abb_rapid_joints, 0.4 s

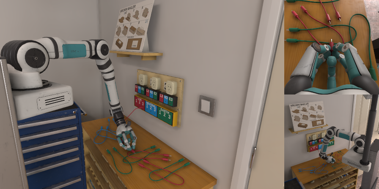R joints -3 79 86 -54 53 -53, 489 -143 18, -27 -66 -70, -33 75 -58, 15, tips 0 -18 147, 17 -6 147, 7 4 142, 12 -17 94, -7 -5 142. Torso joints 942. Camera -250 -697 593, 81 53 -26, 55 -84 2
MoveAbsJ [-2.6,79.4,85.7,-54.1,53.1,-52.8], vmax, fine, tool0;
g_MoveTo 15.4;
Set_thumb [0.0,-18.0,146.7];
Set_index [17.5,-6.0,146.7];
Set_middle [6.6,4.2,142.5];
Set_ring [12.4,-17.2,93.6];
Set_little [-7.2,-4.9,142.4];
Set_torso [942.0];

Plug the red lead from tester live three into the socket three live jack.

MoveAbsJ [-2.7,78.4,86.6,-54.0,53.2,-52.9], vmax, fine, tool0;
g_MoveTo 16.6;
Set_index [17.6,-6.0,146.7];
Set_middle [-6.6,-6.8,130.0];
Set_ring [12.4,-17.2,93.7];
Set_little [6.9,3.5,131.0];
